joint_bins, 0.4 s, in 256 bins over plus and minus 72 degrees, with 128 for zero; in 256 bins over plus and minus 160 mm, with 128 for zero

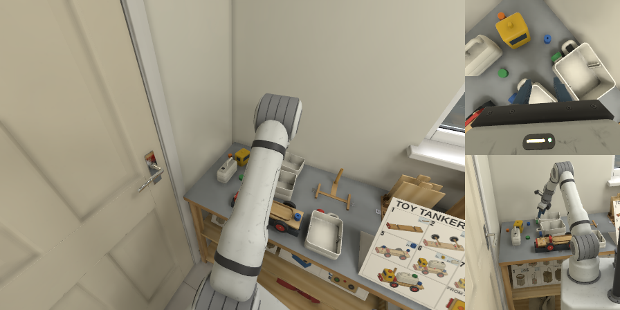R joints 72 46 84 25 35 116, 321 -639 898, 32 -21 -92, -45 -89 5, 45. Torso joints 491. Base. Head -51 39. Camera -22 84 1534, 49 -60 -63, -78 -63 0

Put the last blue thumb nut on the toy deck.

122 148 99 138 127 136 105 128 128 128 128 128 128
